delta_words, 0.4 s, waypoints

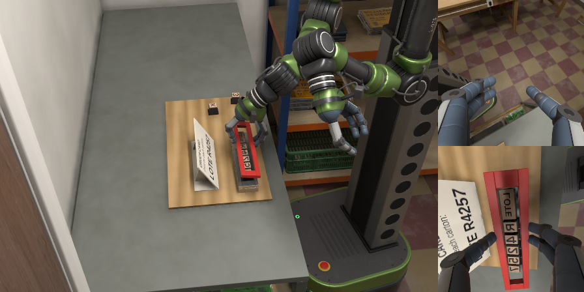R 58 1027 1147, -14 99 -3, 98 14 10, 49, tips 0 -32 144, 12 35 146, -12 35 147. L 303 795 882, 58 78 -23, -42 5 -90, 50, tips 0 34 145, 12 -33 147, -12 -32 147. Base. Camera 1116, -1 68 74, 100 2 0

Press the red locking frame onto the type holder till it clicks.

R left 3 down 9 away 1 tipnear 1 tipright 1 close 15t500539482i500465489m500466489 L right 0 close 1t500500501i500500500m500500500 B500500500
